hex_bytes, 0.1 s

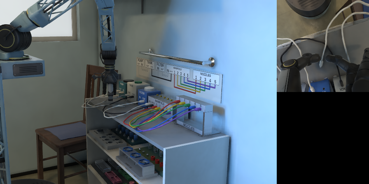R -164 441 1850, 0 100 2, -12 -2 99, 14, tips 0 -20 158, 30 125 157, 0 18 160, -30 122 159. Camera 491, 0 21 98, 100 0 0

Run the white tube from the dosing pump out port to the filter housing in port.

7928018257EC8A9801E7B800800800800800800800800800800800800
